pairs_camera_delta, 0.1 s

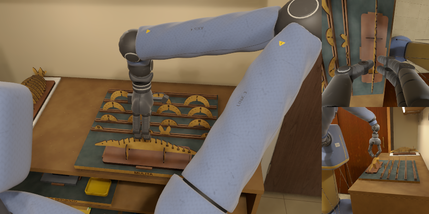R -57 88 1071, 2 83 56, -15 56 -81, 8, tips 0 -15 176, 15 15 178, -15 15 178. Base. Camera 905, -4 -76 -65

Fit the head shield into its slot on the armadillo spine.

position x=-14 y=-23 z=+24 rotation rx=+2.8 ry=+0.2 rz=-0.4 grip=+2 thumb thumb_x=+0 thumb_y=-1 thumb_z=+1 index index_x=+0 index_y=+1 index_z=+0 middle middle_x=+0 middle_y=+0 middle_z=+0 | base forward=+0 left=+0 turn_left=+0.0
